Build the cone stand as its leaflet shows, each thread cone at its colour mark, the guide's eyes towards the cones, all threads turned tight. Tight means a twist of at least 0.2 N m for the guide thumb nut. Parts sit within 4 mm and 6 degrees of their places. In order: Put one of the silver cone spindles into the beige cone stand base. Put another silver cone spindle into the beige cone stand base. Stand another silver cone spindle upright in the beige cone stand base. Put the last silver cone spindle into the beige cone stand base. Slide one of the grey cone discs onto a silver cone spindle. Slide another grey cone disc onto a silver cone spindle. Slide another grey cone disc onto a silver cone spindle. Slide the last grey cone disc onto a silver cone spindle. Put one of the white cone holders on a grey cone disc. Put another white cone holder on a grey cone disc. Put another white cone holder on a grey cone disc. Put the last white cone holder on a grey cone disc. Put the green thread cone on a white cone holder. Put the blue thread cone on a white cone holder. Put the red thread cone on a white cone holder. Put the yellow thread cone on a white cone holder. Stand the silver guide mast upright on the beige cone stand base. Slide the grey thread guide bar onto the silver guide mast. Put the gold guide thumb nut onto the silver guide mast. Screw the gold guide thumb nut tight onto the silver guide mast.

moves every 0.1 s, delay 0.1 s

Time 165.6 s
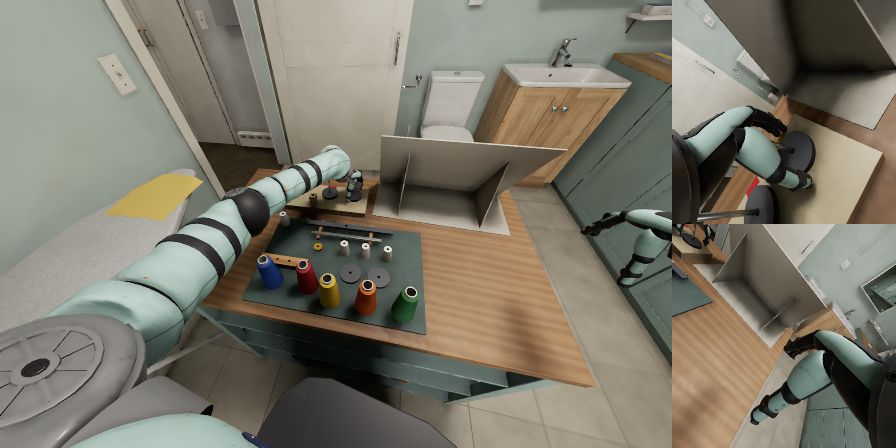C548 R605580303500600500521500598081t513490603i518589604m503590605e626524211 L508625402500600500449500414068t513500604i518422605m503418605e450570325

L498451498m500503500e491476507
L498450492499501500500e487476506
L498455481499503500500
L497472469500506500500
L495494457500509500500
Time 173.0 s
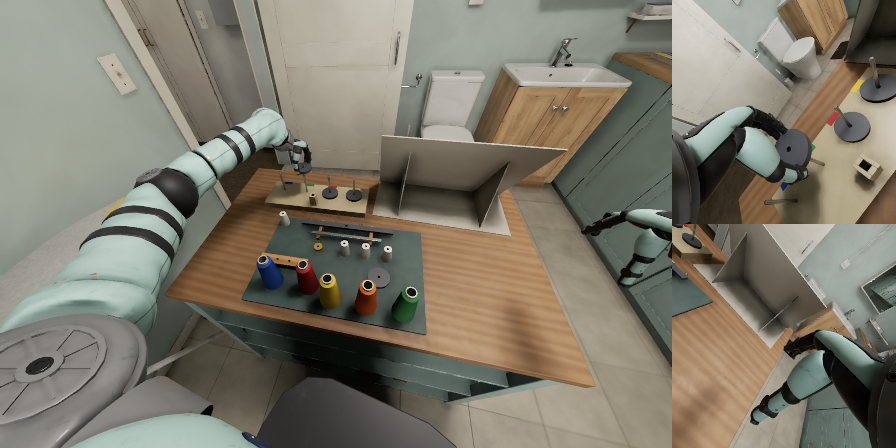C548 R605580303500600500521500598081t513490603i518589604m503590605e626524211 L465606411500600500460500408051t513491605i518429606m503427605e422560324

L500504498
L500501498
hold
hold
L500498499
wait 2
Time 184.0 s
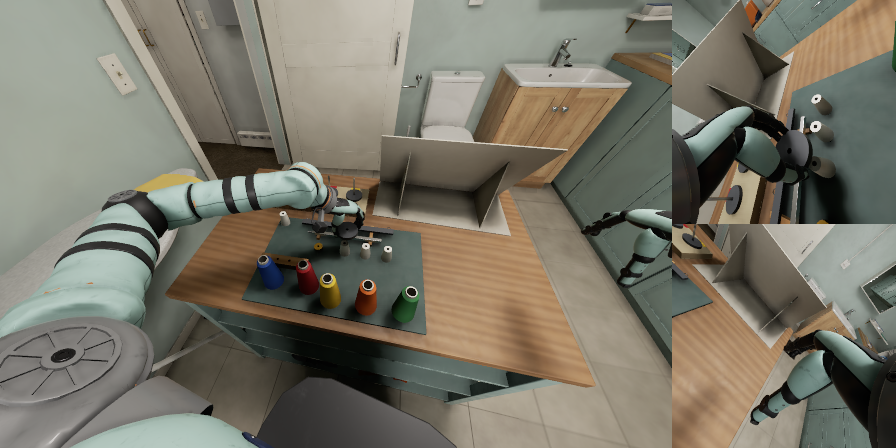C548 R605580303500600500521500598081t513490603i518589604m503590605e626524211 L497611352500600499415500447050t513492605i518429605m503430606e407564317

L468490538501482500500t500492499i500504499
L468491538500482500500t500491499i499505499m501504499
L468491537500483500500i499505500
L468490537501483500500t500494500i500503501m500503500
L468490538501483501500t500495500m500502500
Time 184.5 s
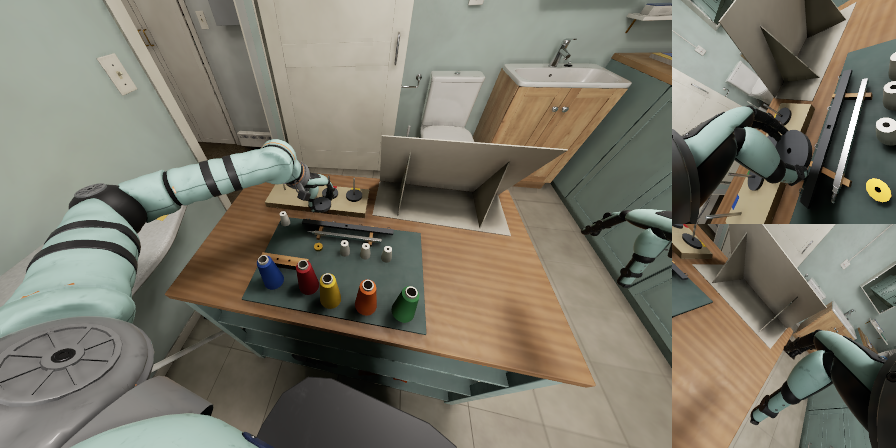C548 R605580303500600500521500598081t513490603i518589604m503590605e626524211 L479607373501600499437500422050t513492604i517429605m504430605e402559315

L468490538501482501500t500497500i500502500
L468491537501482500500i500501500
L468490537501483500500i500502500
L468490537501483501500t500495500
L468491537501482501500i500503500
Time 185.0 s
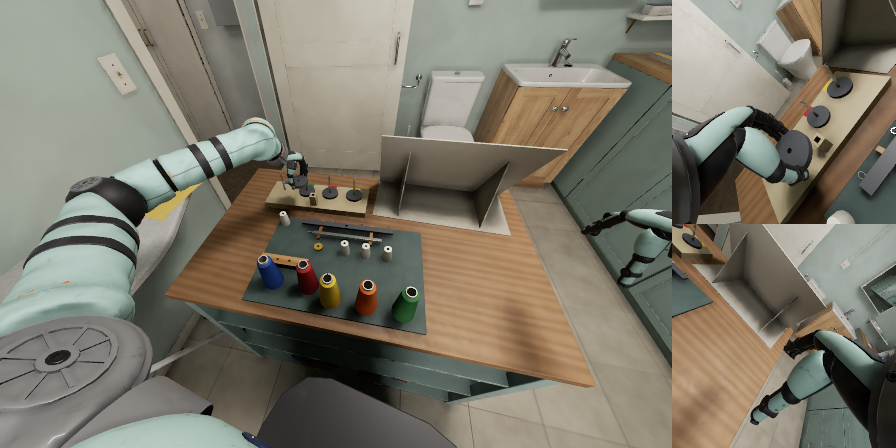C548 R605580303500600500521500598081t513490603i518589604m503590605e626524211 L461602395500600499467500406050t513492605i518429606m503430606e404557316

L469490538501482501500t500494500
L471493536501484501500
L473499533501485501500t500495500
L479507524501488501500
L488516513501493501500
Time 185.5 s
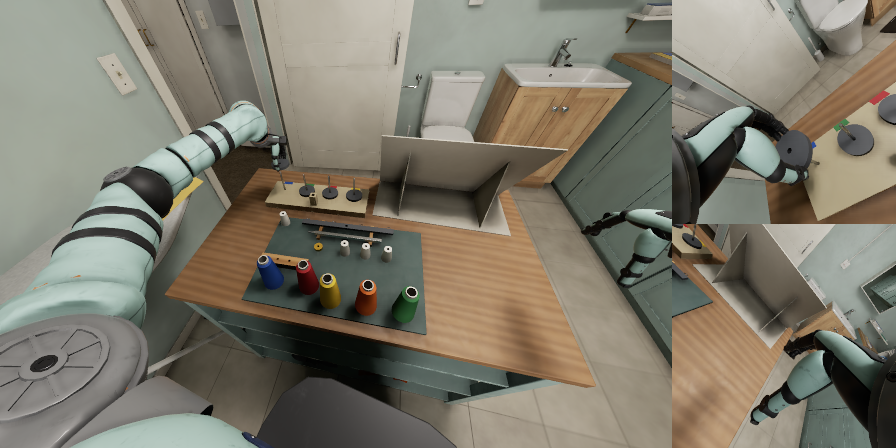C548 R605580303500600500521500598081t513490603i518589604m503590605e626524211 L445601414501600499496499400050t513492605i518429606m503430606e415557322

L495517505501497501500
L499512501
L500506499t500494500
L501502498501500500500
hold
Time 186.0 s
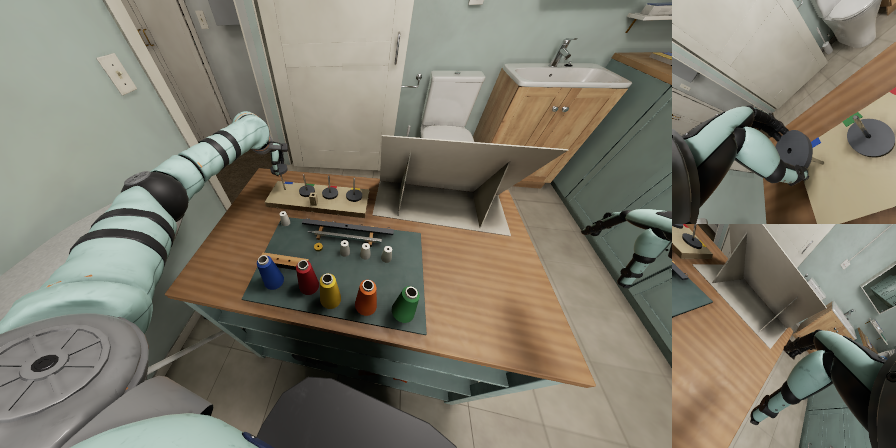C548 R605580303500600500521500598081t513490603i518589604m503590605e626524211 L444608415500600500499500400050t513492605i518429606m503430606e417560322

hold
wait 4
L501498498
hold
L500498498
hold
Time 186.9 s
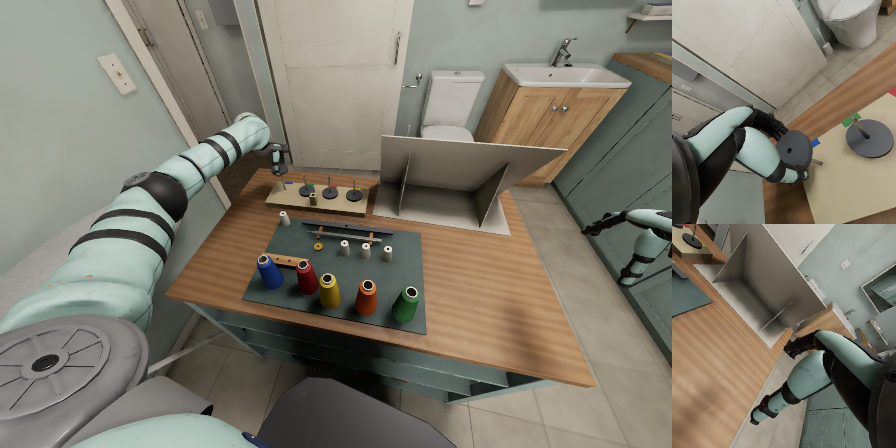C548 R605580303500600500521500598081t513490603i518589604m503590605e626524211 L444608415500600500499500400050t513492605i518429606m503430606e417560322

hold
L499500499
L498502499
L499503498
L500505498
L500512498
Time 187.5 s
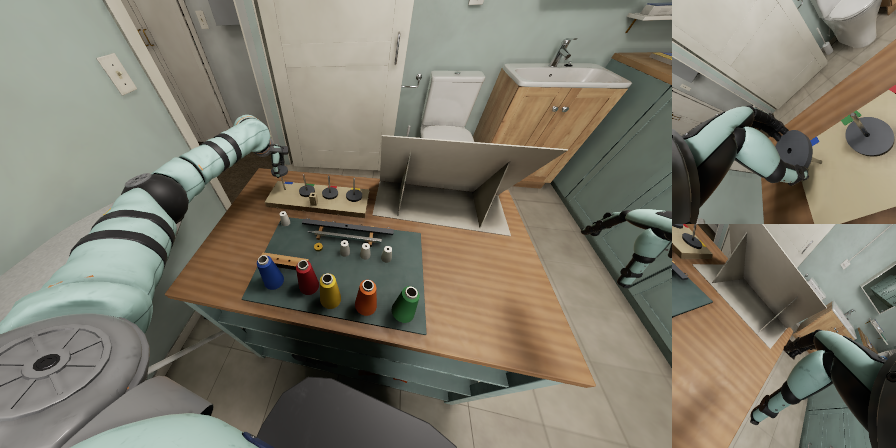C548 R605580303500600500521500598081t513490603i518589604m503590605e626524211 L444610415500600500499500400050t513492605i518429606m503430606e417561322

L500520499
L500526499
L500528498
L499526498
L500521499
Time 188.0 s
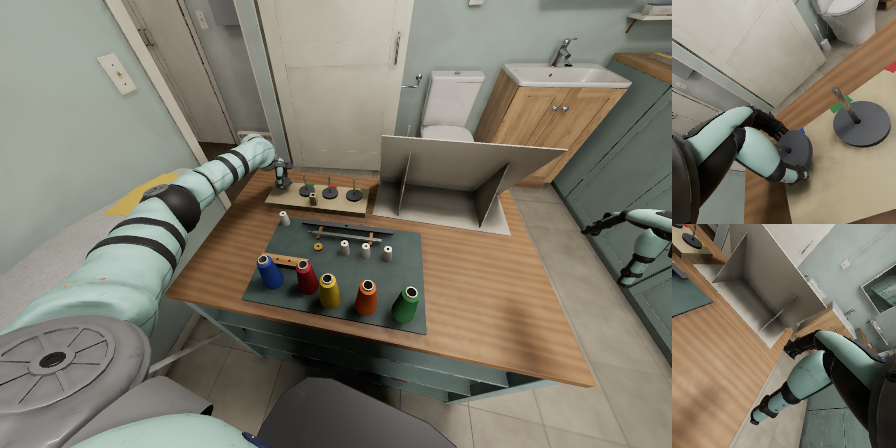C548 R605580303500600500521500598081t513490603i518589604m503590605e626524211 L444625415500600500499500400050t513492605i518429606m503430606e421568322

L500513498
L500506498
hold
hold
Lt500495500
Lt500498500i500501500m500501500
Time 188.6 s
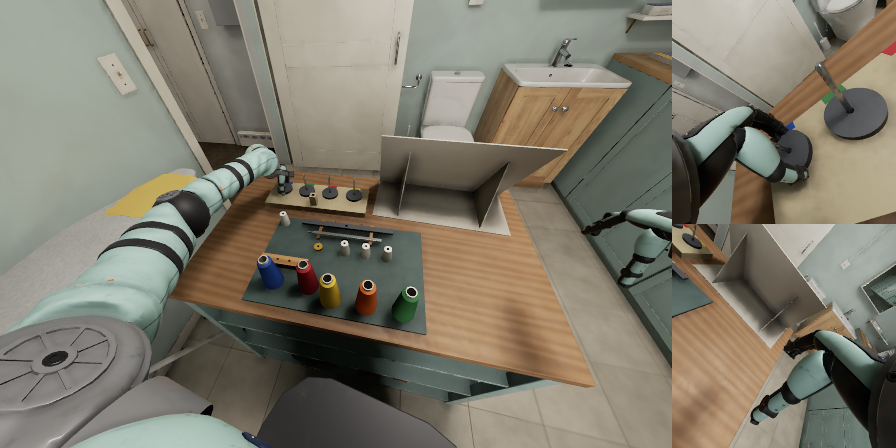C548 R605580303500600500521500598081t513490603i518589604m503590605e626524211 L444629415500600500499500400052t513493605i518428606m503429606e423570322

Lt500501500i500499500m500499500
Lt500501500i500498500m500498500
Lt500502500i500498500m500498500
Lt500503500i500497500m500497500
Lt500506500i500494500m500493500
Li500496500m500492500
Lm500493500
Li500499500
Lm500500499
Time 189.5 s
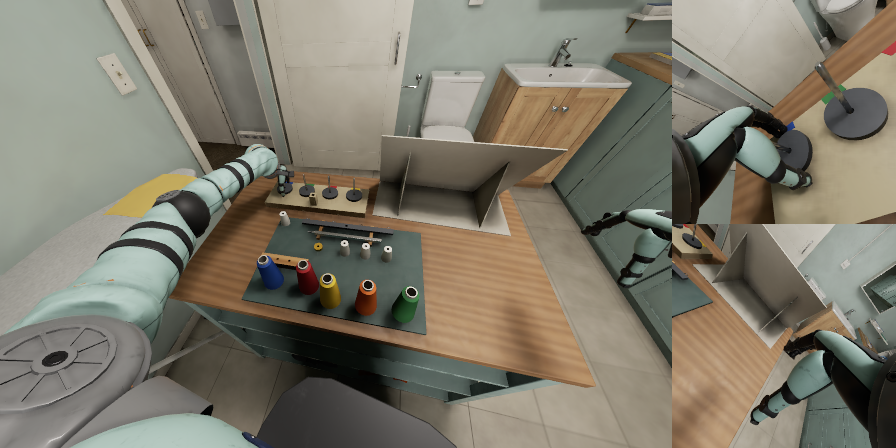C548 R605580303500600500521500598081t513490603i518589604m503590605e626524211 L444629415500600500499500400065t513499605i518422606m503420606e423570322

Lm500502500
L499496498
L499483498
L500469498e492484502
L500456499
L500449497t500498500i500501500m500503500
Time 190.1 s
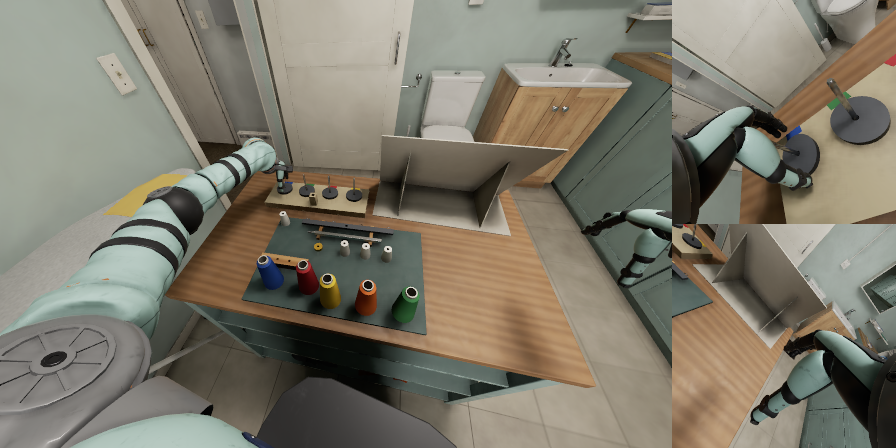C548 R605580303500600500521500598081t513490603i518589604m503590605e626524211 L444620415500600500499500400065t513500605i518422606m503421605e419564322

L501452488499501500500t500492500i500507500m500508500
L503461478499502500500t500489500i500510500m500512500
L505482465500503499500t500489500i500510500m500511500
L506502453500505499500t500497500i500503500m500505500
L506512449499505500500t500497500i500504500m500503500
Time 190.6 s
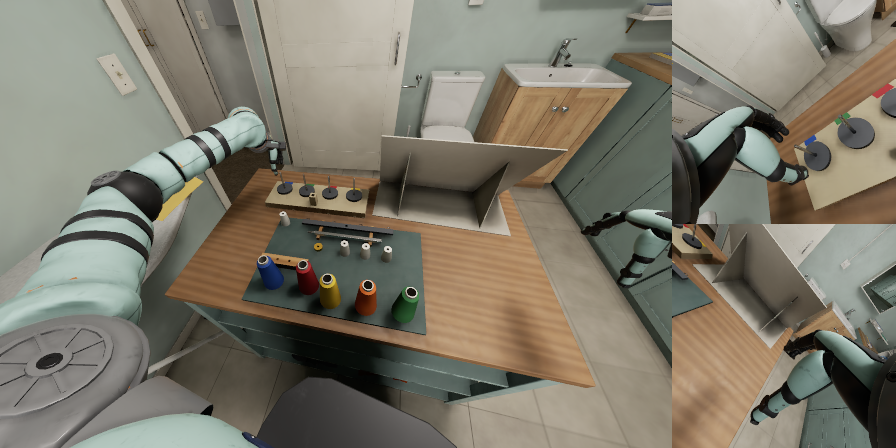C548 R605580303500600500521500598081t513490603i518589604m503590605e626524211 L446602404500600501495501400043t513489605i518432606m503434606e402556315

L507514449498505500500t500500499i500501500
L507517453498505499500t500495499i500504499m500503499e479494484
L506519459499504499500t499500500i500501500m500501500
L505522472499503499500t500496500i500504500m500501500
L502524485t500500501i500501500m500499500
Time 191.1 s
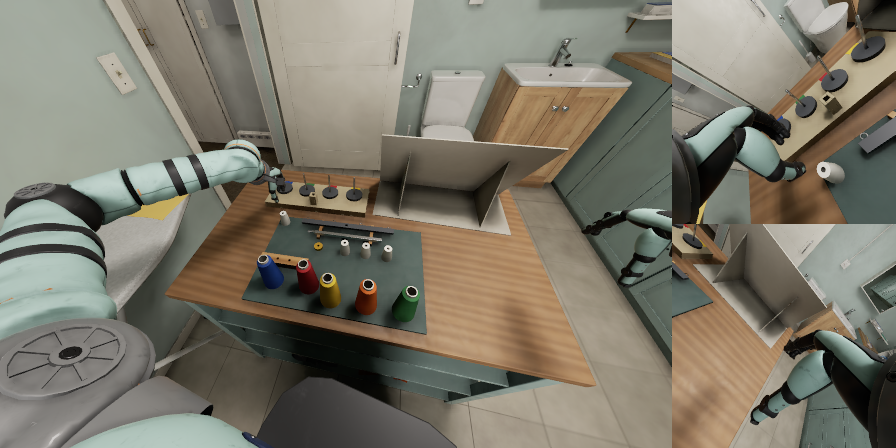C548 R605580303500600500521500598081t513490603i518589604m503590605e626524211 L449612379500600501487501401038t513487604i518435605m503436605e391554306

L500519493
L500511497t500501500i500499500
L500504499
L500500499
hold
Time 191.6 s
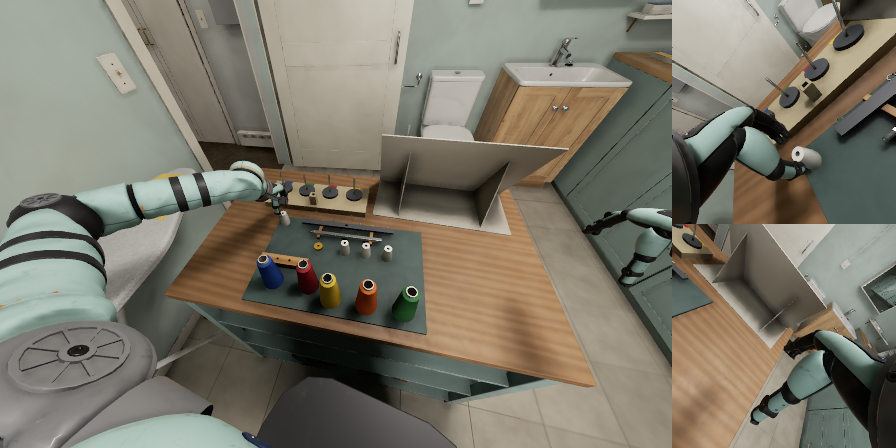C548 R605580303500600500521500598081t513490603i518589604m503590605e626524211 L450619377500600500486500401038t513486605i518436605m503435605e391557306

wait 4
L500499500
hold
hold
hold
L499508499
L499517499500500501500
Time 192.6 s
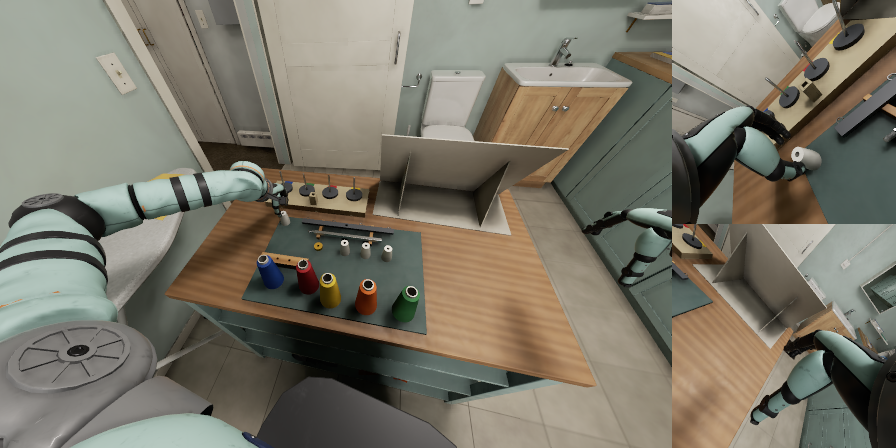C548 R605580303500600500521500598081t513490603i518589604m503590605e626524211 L450620377500600500486500401038t513486604i518436606m503435605e391558306

L500518498
L500514499
L500507499
hold
L500499499
